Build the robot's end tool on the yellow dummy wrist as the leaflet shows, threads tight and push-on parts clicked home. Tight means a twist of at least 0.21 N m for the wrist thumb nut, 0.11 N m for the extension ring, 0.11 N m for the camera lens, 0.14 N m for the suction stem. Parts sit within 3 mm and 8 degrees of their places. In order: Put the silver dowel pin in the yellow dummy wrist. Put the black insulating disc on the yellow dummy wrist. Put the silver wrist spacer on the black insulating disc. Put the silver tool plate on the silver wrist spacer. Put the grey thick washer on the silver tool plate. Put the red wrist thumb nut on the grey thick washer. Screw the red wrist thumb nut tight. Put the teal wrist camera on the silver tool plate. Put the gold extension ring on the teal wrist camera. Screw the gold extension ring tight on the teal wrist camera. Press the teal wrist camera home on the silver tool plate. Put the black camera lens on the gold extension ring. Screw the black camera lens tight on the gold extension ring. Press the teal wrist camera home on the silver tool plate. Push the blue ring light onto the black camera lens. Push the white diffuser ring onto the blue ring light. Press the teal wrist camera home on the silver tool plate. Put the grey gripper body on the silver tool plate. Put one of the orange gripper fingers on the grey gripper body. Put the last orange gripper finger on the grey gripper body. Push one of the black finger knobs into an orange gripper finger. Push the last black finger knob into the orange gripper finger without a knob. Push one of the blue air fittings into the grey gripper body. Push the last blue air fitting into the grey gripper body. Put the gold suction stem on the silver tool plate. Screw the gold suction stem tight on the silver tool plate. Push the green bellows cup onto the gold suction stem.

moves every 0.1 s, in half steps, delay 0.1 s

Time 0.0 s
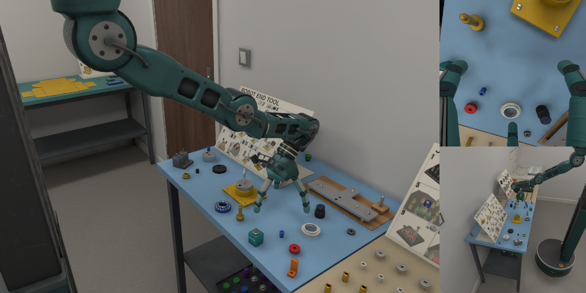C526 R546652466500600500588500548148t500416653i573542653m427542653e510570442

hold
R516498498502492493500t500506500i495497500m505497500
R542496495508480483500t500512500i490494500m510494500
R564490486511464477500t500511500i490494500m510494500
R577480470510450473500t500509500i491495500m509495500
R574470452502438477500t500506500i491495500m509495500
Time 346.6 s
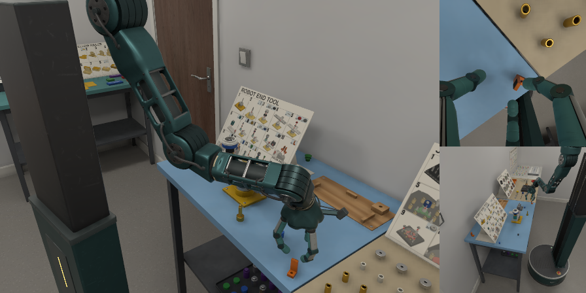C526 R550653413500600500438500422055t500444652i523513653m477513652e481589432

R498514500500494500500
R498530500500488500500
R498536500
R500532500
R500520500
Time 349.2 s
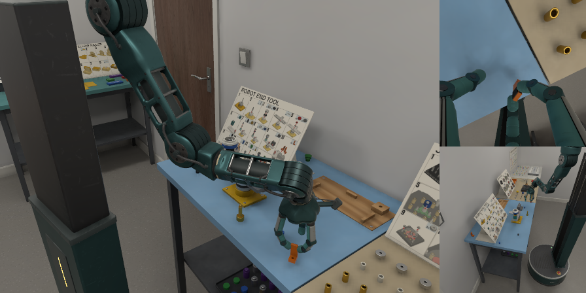C526 R549652421500600500460500409043t500444652i514508653m485509653e483589434

R500480548500466502500
R500480548500466502500
R498482550500464502500
R500482548500464500500
R499482546500468502500
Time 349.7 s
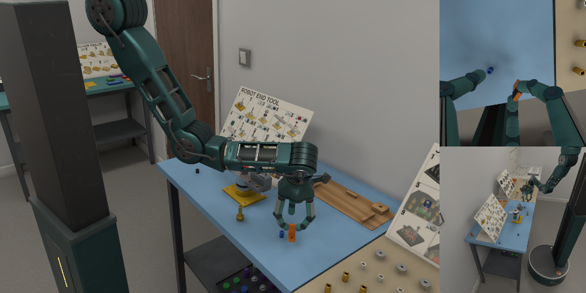C526 R549646435500600499492499400043t500444652i514508653m485509653e485588439

R498484542500472502500
R500488533500476500500
R500492525500482500500
R499494513500490502500
R499498504
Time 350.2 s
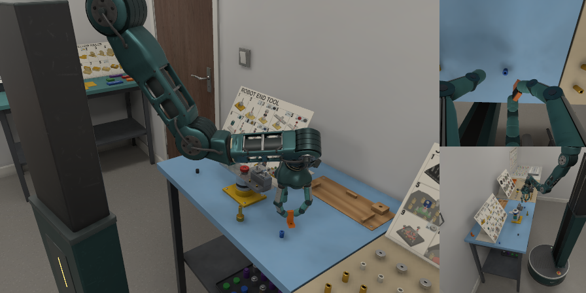C526 R549643443499600499512499401043t500444652i514508653m485509653e487588442

hold
R500500500
B499500499
B491500492
B477500479
R497498495 B462501464
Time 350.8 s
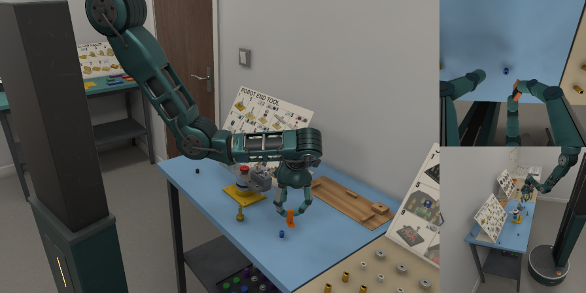C526 R548644440498600499510499401043t500444652i514508653m485509653e485588437

B451502453
R491494488 B446503450
B448502453
B457502462
B470501473
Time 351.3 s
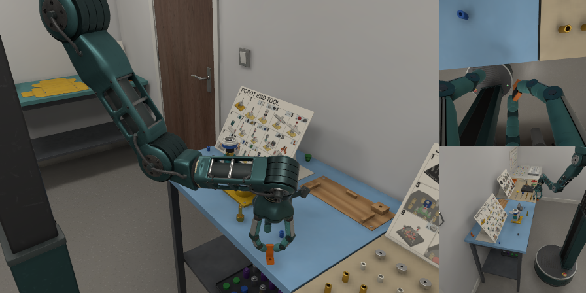C526 R526643401499600500494500400043t500444652i514508653m485509653e465587411

B486501488
R509504510
hold
hold
hold
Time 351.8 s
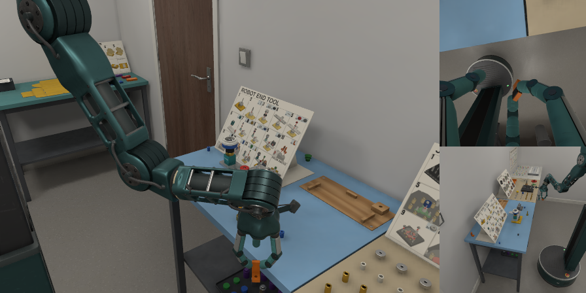C526 R522644396498600499490499400043t500444652i514508653m485509653e462588407

hold
hold
hold
hold
hold
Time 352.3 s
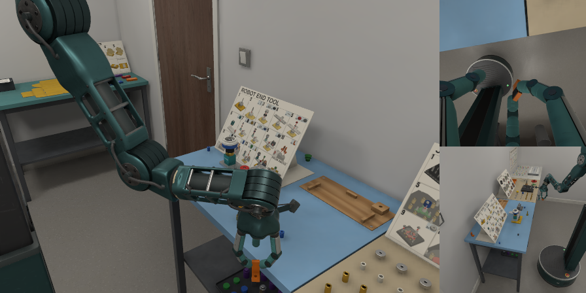C526 R522643396498600499491499400043t500444652i514508653m485509653e462588407

R504490530500494500500 B500500500
R507480560500488500500
R517474582500484498500
R524472595501482496500
R525470599501482496500
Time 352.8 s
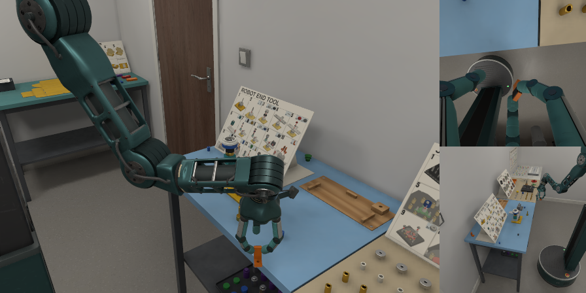C526 R524639409499600499500499400043t500444652i514508653m485509653e463588414

R523470599501482498500
R521470598503482497500
R519470598503482497500
R517468599502480500500
R514468602502480500500
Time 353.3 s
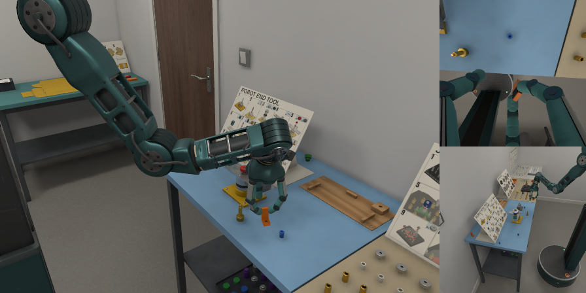C526 R530631436502600500517500401043t500444652i514508653m485509653e469586424

R514470602502480500500
R512470602502478501500
R509470601502476501500
R507472599501474504500
R504478596499474504500
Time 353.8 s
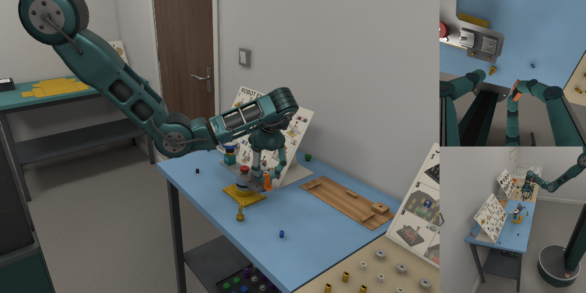C526 R534623464501600501537501407043t500444652i514508653m485509653e477579437

R500484589499474504500
R499498568499480504500
R501508545499486502500
R502508522
R500502506502498500500
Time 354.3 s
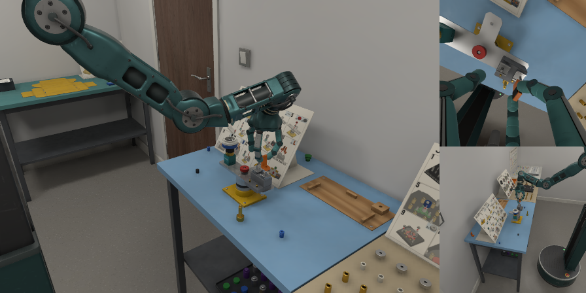C526 R534622483497600499554501416043t500444652i514508653m485509653e483571447

hold
R500500498
hold
R502506500498502500500
R502510500496502501500
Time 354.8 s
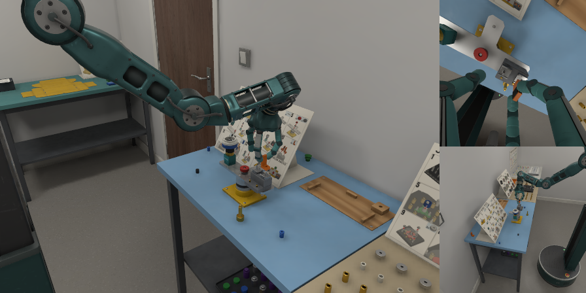C526 R534622483497600499554501416043t500444652i514508653m485509653e483571447

R500510500
R500508500
R500510498
R500510500
R500510500
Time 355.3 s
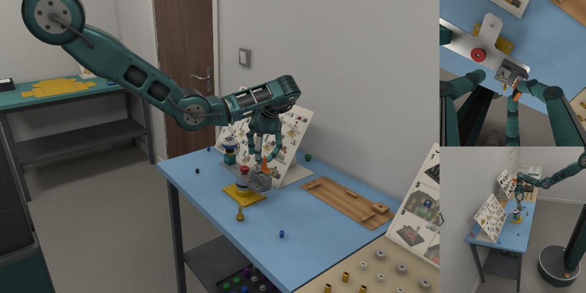C526 R534625483497600498553500415043t500444652i514508653m485509653e483571447

R500510500
R500510500
R500510500
R500510500
R500510500
